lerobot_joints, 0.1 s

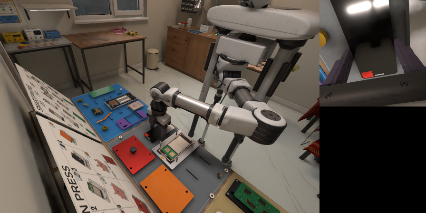R joints -49 93 89 126 87 90 104, 617 -90 19, -1 1 -100, 0 100 1, 69. Torso joints 529. Base. Camera 975 260 556, -57 -55 -61, -73 68 7
{"j1.pos": -49.4, "j2.pos": 92.6, "j3.pos": 89.1, "j4.pos": 126.0, "j5.pos": 87.1, "j6.pos": 89.6, "j7.pos": 103.6, "grip.pos": 63, "t1.pos": 528.6, "forward.pos": 0.0, "left.pos": 0.0, "turn_left.pos": 0.0}

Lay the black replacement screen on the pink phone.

{"j1.pos": -49.5, "j2.pos": 92.9, "j3.pos": 88.6, "j4.pos": 125.9, "j5.pos": 86.6, "j6.pos": 89.8, "j7.pos": 103.7, "grip.pos": 60, "t1.pos": 528.6, "forward.pos": 0.1, "left.pos": -0.2, "turn_left.pos": 0.0}
